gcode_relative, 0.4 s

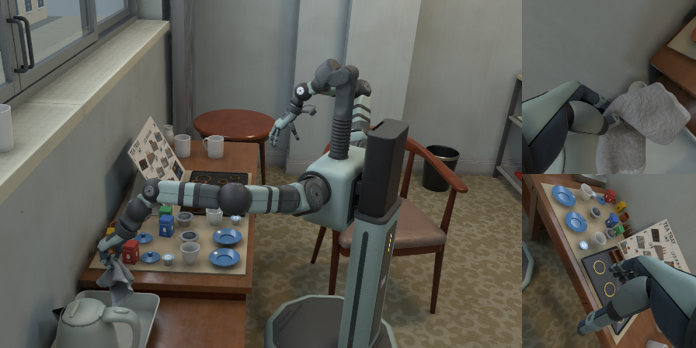R 334 -159 924, -11 -14 -98, 64 75 -18, 81, tips 13 -10 103, 18 89 104, 3 90 105, -11 90 102. L 465 646 765, -7 -1 -100, -82 -57 6, 0, tips 15 -34 104, 19 -46 107, 3 -41 106, -10 -37 102. Base. Camera -537 1570 1678, 45 -79 -42, -86 -51 4

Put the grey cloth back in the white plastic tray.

T2 G91 G1 X-19.9 Y46.2 Z-47.4 A1.0 B-2.2 C8.0 S0.0
